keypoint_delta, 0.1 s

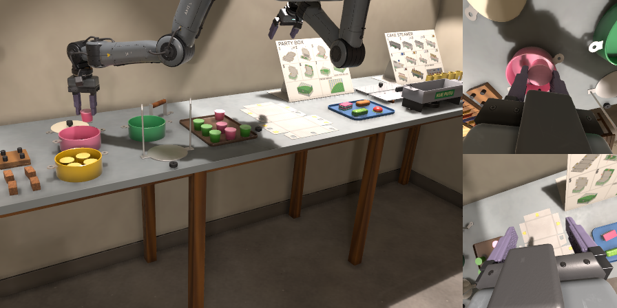R 227 331 2000, -23 83 51, 91 0 41, 94. L -489 551 1565, 1 100 0, 100 -1 -4, 43. Base. Camera 1469, 2 41 91, 100 -4 0

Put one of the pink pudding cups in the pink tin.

R500500500 L486510490494501504502499498 B500500500
